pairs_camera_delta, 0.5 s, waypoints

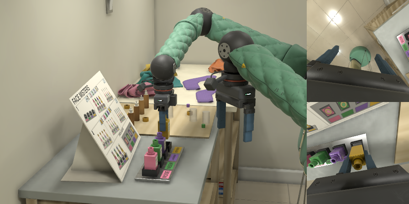R 37 83 1793, 2 97 26, 21 -26 94, 36. L 204 71 1297, 1 97 26, -41 -23 88, 110. Camera 642, -1 -97 -26

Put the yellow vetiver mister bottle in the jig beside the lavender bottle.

R: position x=+1 y=+39 z=+10 grip=-35 | L: position x=+0 y=+0 z=+0
